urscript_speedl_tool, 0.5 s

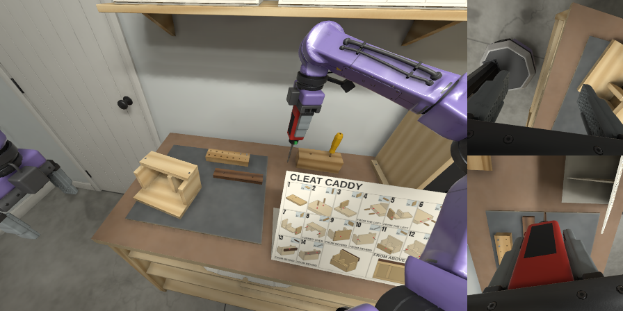R 187 311 454, 0 100 0, 2 0 -100, 46. L -370 334 200, 0 100 0, 11 0 99, 88. Base. Head -15 43. Camera 655, 0 68 73, 100 0 0

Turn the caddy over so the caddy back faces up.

speedl(in_tool([0.000, 0.000, 0.000, 0.00, 0.00, 0.00]), a=5) # right
rq_move(156) # right
speedl(in_tool([-0.026, 0.059, 0.057, -0.12, -0.09, -0.53]), a=5) # left
rq_move(124) # left
set_base([0.000, 0.000, 0.000])
set_head([0.00, 0.00])
